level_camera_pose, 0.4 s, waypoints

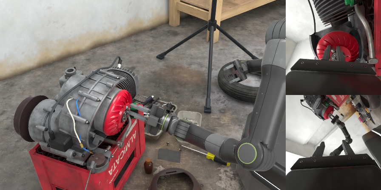R 391 802 1279, -63 -23 -74, 38 74 -56, 58. L -70 712 913, -90 -19 39, -33 88 -33, 19. Camera 1117, -2 58 82, 100 4 0
R598700570437477426538574444058 L483678478410481539467588467019

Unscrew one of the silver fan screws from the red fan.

L483678478410481539471593478008
